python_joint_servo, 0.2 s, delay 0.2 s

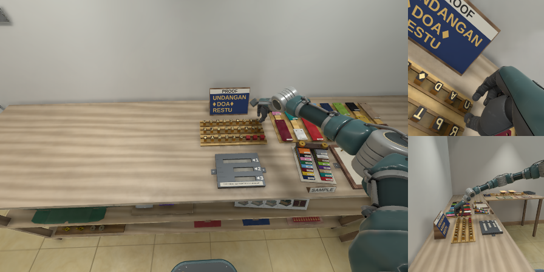R joints 68 45 -83 64 61 -40 30, 701 -302 58, 1 0 -100, 100 -1 1, 13, tips 15 27 124, 15 66 125, 6 44 75, -10 40 67, -21 39 60. Torso joints 736. Base. Camera 129 -9 651, 62 -3 -78, -5 -100 0
arm.servo_j([1.180, 0.794, -1.453, 1.117, 1.073, -0.701, 0.518])
arm.gripper.move(0.013)
arm.move_thumb(0.015, 0.027, 0.124)
arm.move_index(0.015, 0.066, 0.125)
arm.move_middle(0.006, 0.044, 0.075)
arm.move_ring(-0.010, 0.040, 0.067)
arm.move_little(-0.021, 0.039, 0.060)
torso.move(0.736)
base.move(0.000, 0.000, 0.000)

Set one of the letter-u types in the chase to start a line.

arm.servo_j([1.150, 0.743, -1.448, 1.025, 1.094, -0.656, 0.471])
arm.move_index(0.015, 0.067, 0.125)
arm.move_middle(0.006, 0.044, 0.074)
arm.move_ring(-0.010, 0.040, 0.066)
